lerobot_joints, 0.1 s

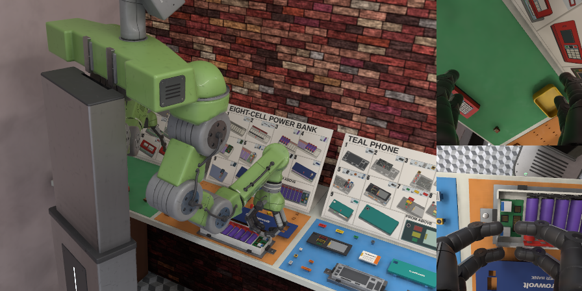R joints -11 -30 68 67 115 151 14, 388 -148 41, -15 -7 -99, -41 91 0, 12, tips 19 -14 130, 18 14 130, -18 14 130, -18 -14 130. L joints 45 -30 81 62 120 147 -128, 337 455 111, 0 0 -100, 92 -39 0, 126, tips 18 74 147, 18 -74 147, -18 -74 147, -18 74 147. Torso joints 721. Base. Camera -628 -1095 1029, 58 68 -45, 77 -64 4
{"right_j1.pos": -10.8, "right_j2.pos": -29.8, "right_j3.pos": 67.5, "right_j4.pos": 66.7, "right_j5.pos": 115.4, "right_j6.pos": 150.6, "right_j7.pos": 13.8, "right_grip.pos": 9, "right_thumb_x.pos": 18.5, "right_thumb_y.pos": -13.9, "right_thumb_z.pos": 129.8, "right_index_x.pos": 18.4, "right_index_y.pos": 13.7, "right_index_z.pos": 129.8, "right_middle_x.pos": -18.4, "right_middle_y.pos": 14.0, "right_middle_z.pos": 129.9, "right_ring_x.pos": -18.4, "right_ring_y.pos": -13.8, "right_ring_z.pos": 129.9, "left_j1.pos": 45.1, "left_j2.pos": -30.1, "left_j3.pos": 80.7, "left_j4.pos": 61.5, "left_j5.pos": 120.4, "left_j6.pos": 147.4, "left_j7.pos": -127.6, "left_grip.pos": 100, "left_thumb_x.pos": 18.4, "left_thumb_y.pos": 74.0, "left_thumb_z.pos": 146.6, "left_index_x.pos": 18.4, "left_index_y.pos": -74.1, "left_index_z.pos": 146.5, "left_middle_x.pos": -18.4, "left_middle_y.pos": -74.1, "left_middle_z.pos": 146.5, "left_ring_x.pos": -18.4, "left_ring_y.pos": 74.1, "left_ring_z.pos": 146.5, "t1.pos": 721.2, "forward.pos": 0.0, "left.pos": 0.0, "turn_left.pos": 0.0}

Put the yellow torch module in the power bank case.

{"right_j1.pos": -14.1, "right_j2.pos": -21.4, "right_j3.pos": 68.1, "right_j4.pos": 56.4, "right_j5.pos": 114.1, "right_j6.pos": 151.0, "right_j7.pos": 7.5, "right_grip.pos": 10, "right_thumb_x.pos": 18.5, "right_thumb_y.pos": -14.2, "right_thumb_z.pos": 131.0, "right_index_x.pos": 18.4, "right_index_y.pos": 14.2, "right_index_z.pos": 130.7, "right_middle_x.pos": -18.4, "right_middle_y.pos": 14.6, "right_middle_z.pos": 131.1, "right_ring_x.pos": -18.4, "right_ring_y.pos": -14.4, "right_ring_z.pos": 131.1, "left_j1.pos": 45.1, "left_j2.pos": -30.0, "left_j3.pos": 80.7, "left_j4.pos": 61.5, "left_j5.pos": 120.4, "left_j6.pos": 147.4, "left_j7.pos": -127.6, "left_grip.pos": 100, "left_thumb_x.pos": 18.4, "left_thumb_y.pos": 74.0, "left_thumb_z.pos": 146.6, "left_index_x.pos": 18.4, "left_index_y.pos": -74.1, "left_index_z.pos": 146.5, "left_middle_x.pos": -18.4, "left_middle_y.pos": -74.1, "left_middle_z.pos": 146.5, "left_ring_x.pos": -18.4, "left_ring_y.pos": 74.1, "left_ring_z.pos": 146.5, "t1.pos": 721.2, "forward.pos": 0.0, "left.pos": 0.0, "turn_left.pos": 0.0}
